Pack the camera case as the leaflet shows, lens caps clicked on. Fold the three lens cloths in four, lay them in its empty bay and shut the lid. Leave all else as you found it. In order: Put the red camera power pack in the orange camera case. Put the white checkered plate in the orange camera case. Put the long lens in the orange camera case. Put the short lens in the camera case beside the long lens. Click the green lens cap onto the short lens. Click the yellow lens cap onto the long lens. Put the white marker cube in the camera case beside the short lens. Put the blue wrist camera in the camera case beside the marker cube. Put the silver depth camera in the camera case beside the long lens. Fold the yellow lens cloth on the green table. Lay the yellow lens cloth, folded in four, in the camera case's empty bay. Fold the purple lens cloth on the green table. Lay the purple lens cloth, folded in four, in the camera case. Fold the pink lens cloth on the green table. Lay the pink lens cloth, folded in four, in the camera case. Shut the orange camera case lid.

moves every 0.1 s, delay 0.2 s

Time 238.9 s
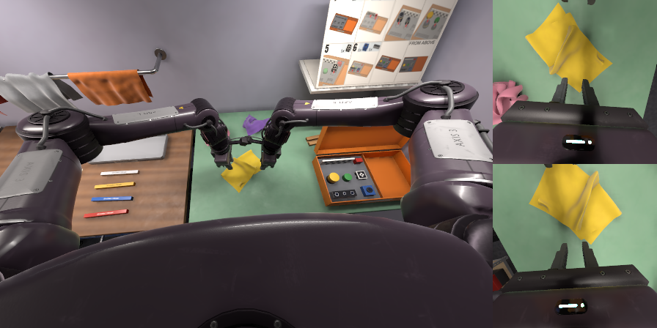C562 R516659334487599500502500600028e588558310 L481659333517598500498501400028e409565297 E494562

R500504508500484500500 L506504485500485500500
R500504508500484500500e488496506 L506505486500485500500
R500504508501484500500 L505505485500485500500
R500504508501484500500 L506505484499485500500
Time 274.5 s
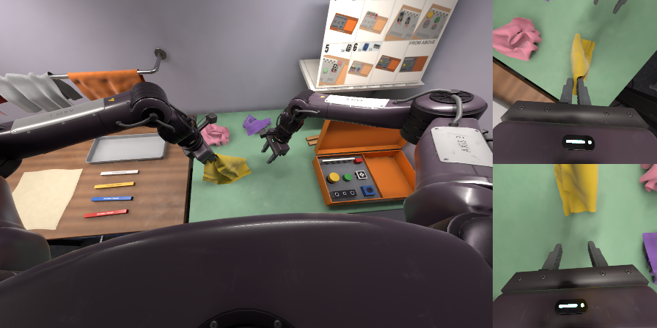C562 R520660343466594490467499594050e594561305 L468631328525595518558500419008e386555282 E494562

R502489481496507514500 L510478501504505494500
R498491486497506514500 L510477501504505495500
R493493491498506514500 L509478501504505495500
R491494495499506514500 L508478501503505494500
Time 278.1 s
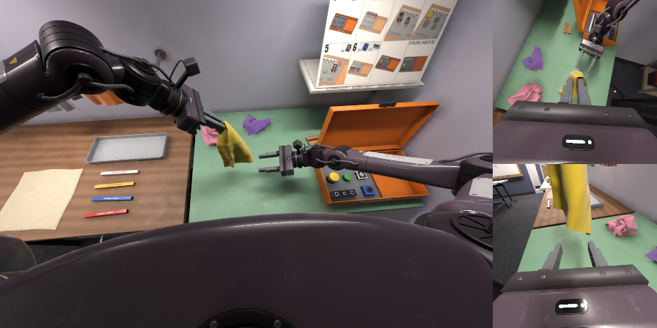C562 R511646329405532506506500600050e616573278 L481592330562576519529500404008e378547273 E494562

hold
hold
hold
hold
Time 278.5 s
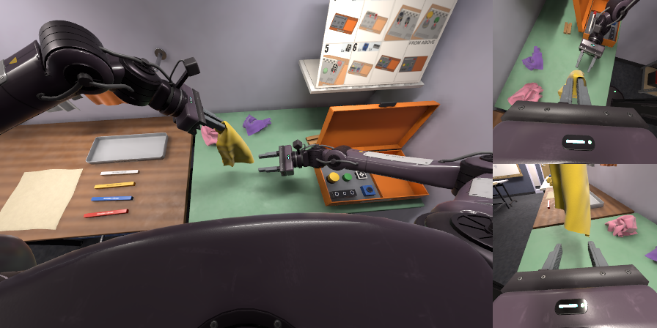C562 R511646329405532506506500600050e616573278 L481592330562576519529500404008e378547273 E494562

hold
hold
hold
hold
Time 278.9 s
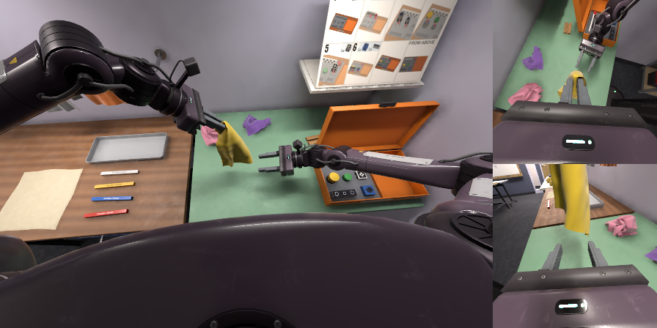C562 R511646329405532506506500600050e616573278 L481592330562576519529500404008e378547273 E494562

hold
hold
hold
hold
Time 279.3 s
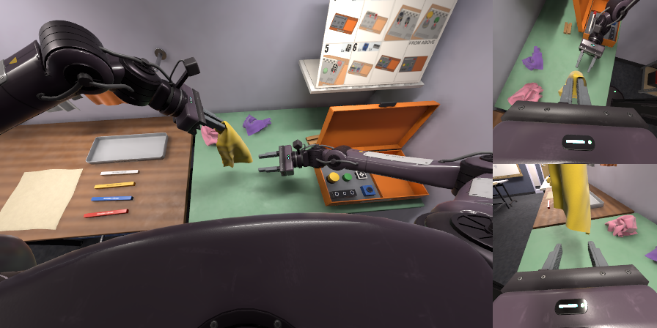C562 R511646329405532506506500600050e616573278 L481592330562576519529500404008e378547273 E494562

hold
hold
hold
hold
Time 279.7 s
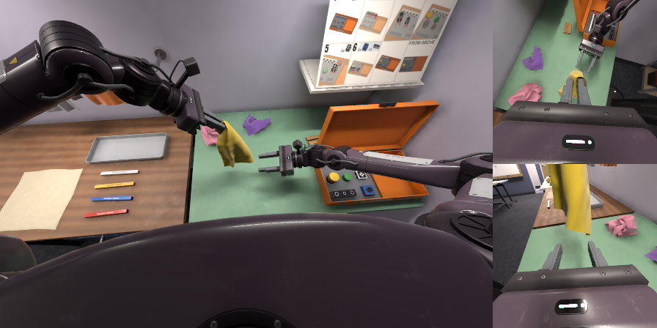C562 R511646329405532506506500600050e616573278 L481592330562576519529500404008e378547273 E494562

hold
hold
hold
hold
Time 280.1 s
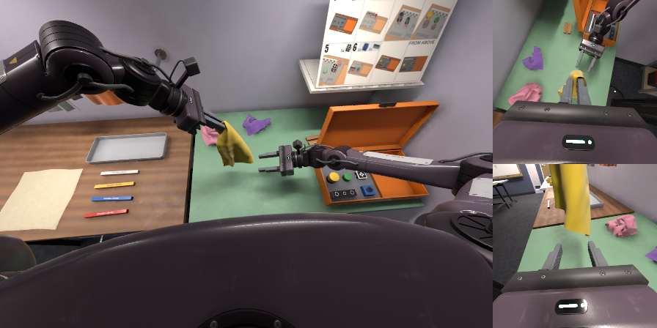C562 R511646329405532506506500600050e616573278 L481592330562576519529500404008e378547273 E494562

hold
hold
hold
hold
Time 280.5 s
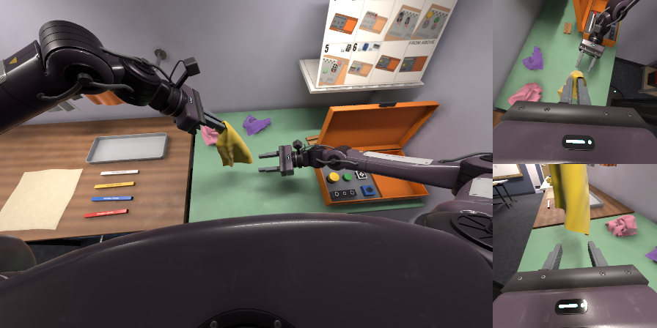C562 R511646329405532506506500600050e616573278 L481592330562576519529500404008e378547273 E494562

hold
hold
hold
hold
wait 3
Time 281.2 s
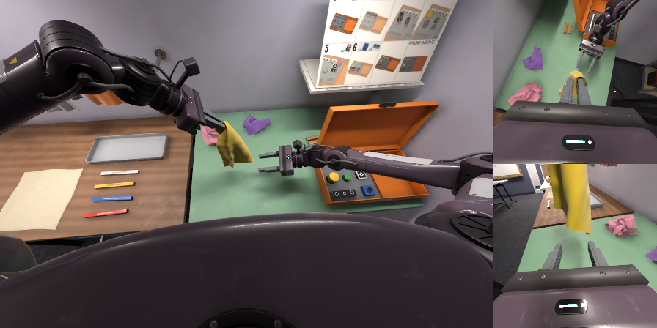C562 R511646329405532506506500600050e616573278 L481592330562576519529500404008e378547273 E494562

hold
hold
hold
hold
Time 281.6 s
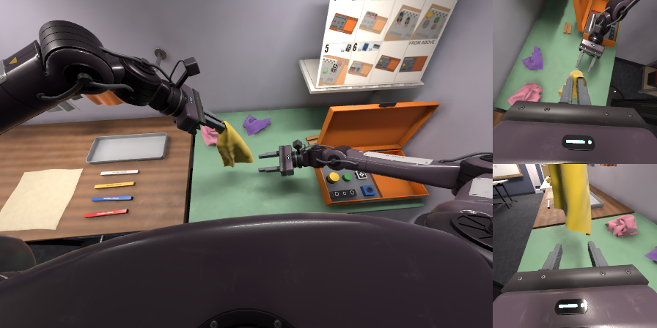C562 R511646329405532506506500600050e616573278 L481592330562576519529500404008e378547273 E494562

hold
R500499499500499500500 L500500497501506501500
R500499500500498500500 L500500495502513503500
R500499501500497500500 L500500495502515503500
R501499500500497500500 L499500496501515503500
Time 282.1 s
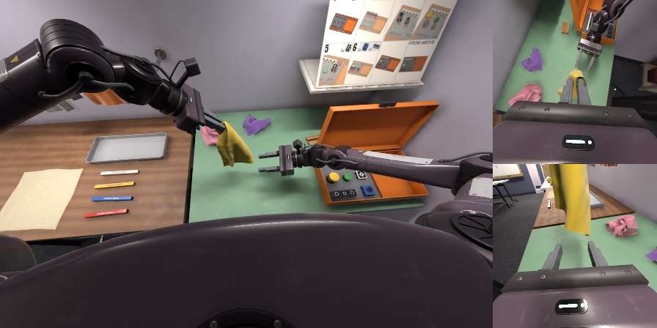C562 R511646329405532505505500600050e616573278 L481592330562577516522502403008e379547273 E494562

R501499500500497500500 L499500495502515503500
R500499500500497500500 L500499495502515503500
R500499500500497500500 L500500494502515504500
R500499500500497500500 L499500495502515504500
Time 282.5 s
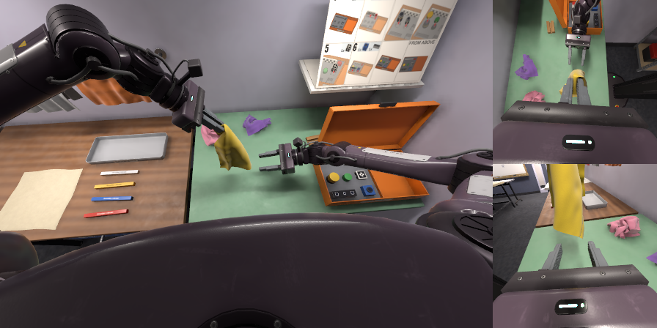C562 R511646330405532500500500600050e615573279 L481592328561579503499505400008e381545277 E494562

R501499500500497500500 L499500496502515503500
R501499500500497500500 L499499495502515503500
R500499500500496500500 L499499495502515504500e512488512
R500499500500496500500 L499500495502514503500e512482509
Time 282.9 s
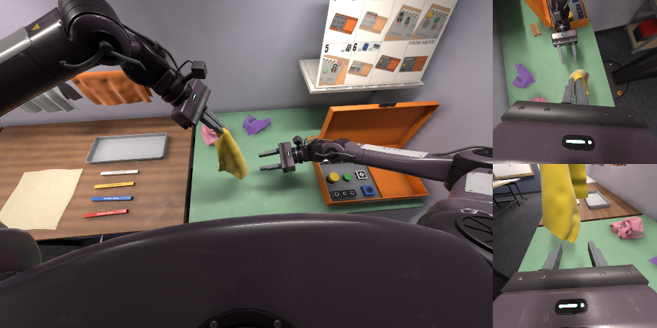C562 R512646330405532496496500600050e614573281 L481592326556582492476507403002e385542282 E494562

R500498500500497500500 L499500495502515503500e513480509
R500499500500497500500 L498500495502515503500e515480509
R501500500500497500500 L498500495502515504500e516477508
R500499500500497500500 L498499496502515504500e517476507
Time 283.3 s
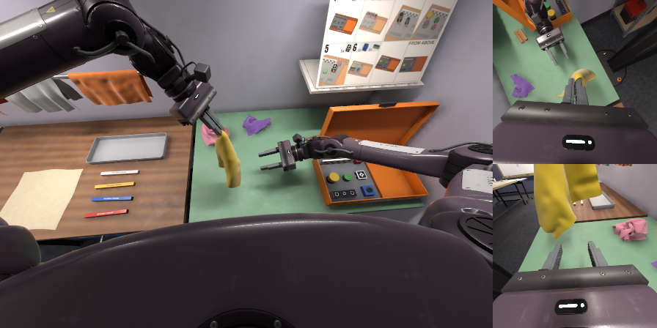C562 R512646330406532491491500600050e613573283 L480593325549585482454508412002e390536285 E494562

R500499500500497500500 L498499496502515503500e517477506
R500499500500497500500 L498500496502514503500e518481507
R500498500501497500500 L498500496502514503500e519481506
R500499500501497500500 L498500496502515503500e521479505
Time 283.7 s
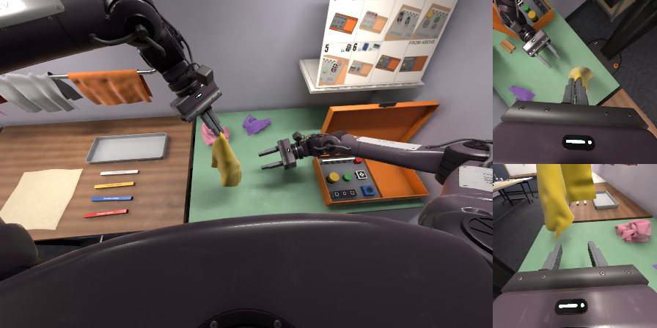C562 R512646331406531486486501599050e611573285 L480592323539588475435508425002e396526288 E494562

R501499500500497500500 L498499496502515503500e521481505
R501499500500497500500 L498499496502515503500e521484505
R500499500500497500500 L497500496502515504500e523483504
R500499500500497500500 L497500496502515504500e524481502
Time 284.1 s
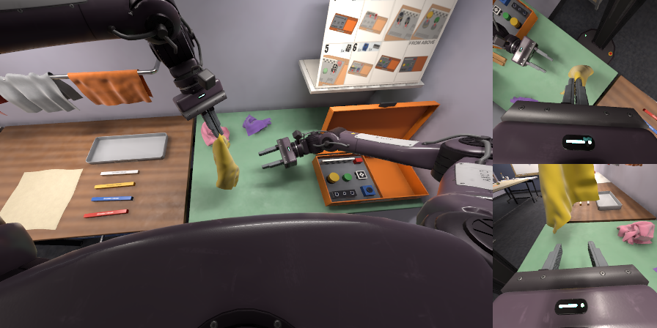C562 R513646331407531482481500598050e610572287 L479593322529591469419506441002e404517289 E494562

R500498500500497500500 L498499496502515503500e524482501
R500499500500497500500 L497500496502515503500
R500499500500497500500 L497500497502515503500
R499499500500497500500 L497500497501514503500
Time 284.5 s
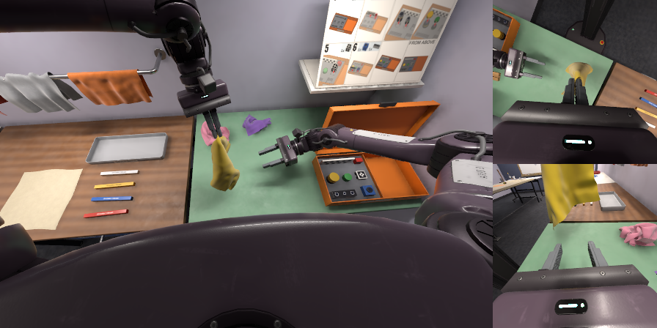C562 R513645332407531478477500597050e608572290 L478593321517593467408503462002e413509290 E494562

L498499498501508502500
hold
hold
L499500498500500500500
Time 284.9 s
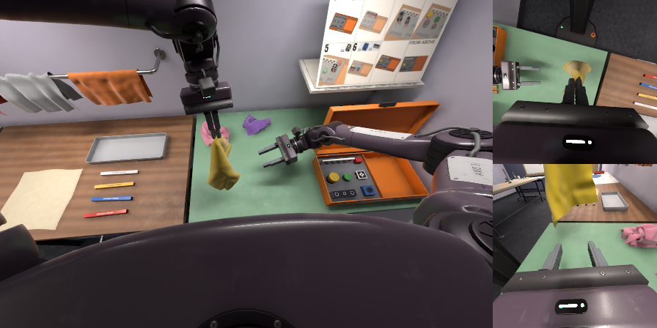C562 R513645332408531475474500597050e606571292 L478593321508594467403500477002e420505290 E494562

R500499499 L499500498
hold
hold
hold
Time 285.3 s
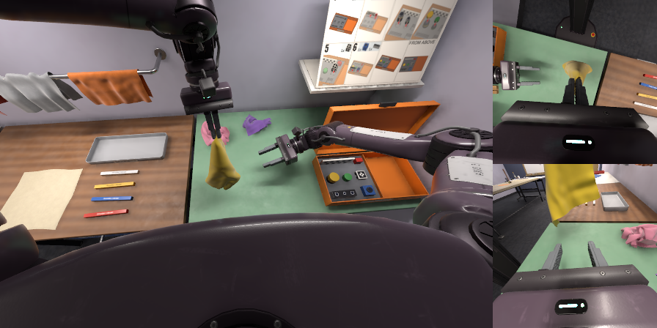C562 R513645332408531475474500597050e606571292 L478593321508594466403500477002e420505290 E494562

L498499498
hold
hold
hold
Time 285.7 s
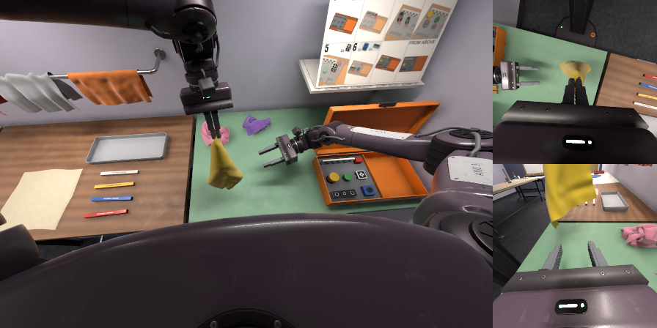C562 R513645332408531475474500597050e606571292 L477593321508594466403500477002e420505290 E494562

hold
hold
L499500498
hold
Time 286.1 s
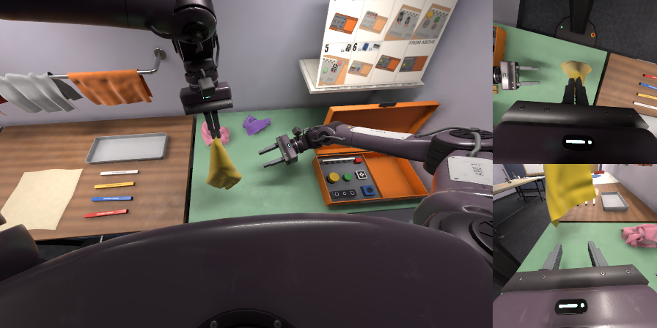C562 R513645332408531475474500597050e606571292 L477593321508594466403500477002e420505290 E494562

hold
hold
hold
hold
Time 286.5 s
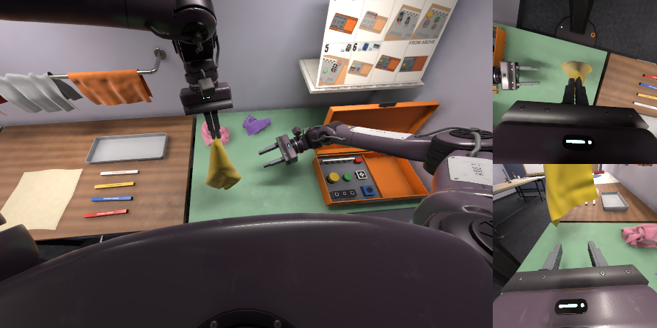C562 R513645332408531475474500597050e606571292 L477593320508594466403500477002e420505290 E494562

hold
hold
hold
hold
